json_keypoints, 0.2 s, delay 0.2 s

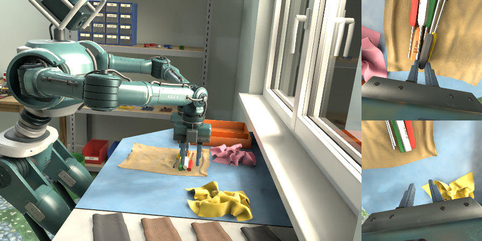R 519 -202 817, 0 1 -100, 100 0 0, 36. L 487 47 779, 1 0 -100, -100 7 -1, 17. Base. Camera 541 -1229 1242, -6 96 -28, 100 7 6
{"right": {"points": [518.5, -203.4, 936.8, 491.3, -201.7, 816.7, 546.8, -201.7, 817.0]}, "left": {"points": [485.8, 47.4, 898.8, 468.4, 48.5, 778.7, 504.8, 46.0, 778.9]}, "base": [0.0, 0.0, 0.000]}

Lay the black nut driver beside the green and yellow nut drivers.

{"right": {"points": [518.6, -203.4, 936.9, 491.3, -201.8, 816.8, 546.8, -201.7, 817.0]}, "left": {"points": [486.1, 46.9, 899.0, 476.6, 47.5, 778.9, 497.0, 46.1, 779.0]}, "base": [-0.2, 0.1, 0.000]}
